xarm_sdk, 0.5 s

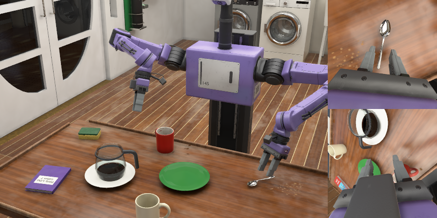R 507 -221 222, 47 2 -88, -70 -60 -38, 50. L 471 321 45, 32 -23 -92, -55 -84 2, 36. Camera 1798 553 897, -81 -41 -41, -44 90 -2
right.set_servo_cartesian([507.4, -221.1, 222.1, -156.5, -15.4, -55.7])
right.set_gripper_position(455)
left.set_servo_cartesian([471.2, 321.2, 44.5, 179.0, -23.0, -32.8])
left.set_gripper_position(326)

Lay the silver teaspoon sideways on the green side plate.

right.set_servo_cartesian([507.4, -220.9, 222.1, -156.5, -15.4, -55.7])
left.set_servo_cartesian([473.3, 320.0, 32.8, 178.7, -21.3, -32.7])
left.set_gripper_position(253)
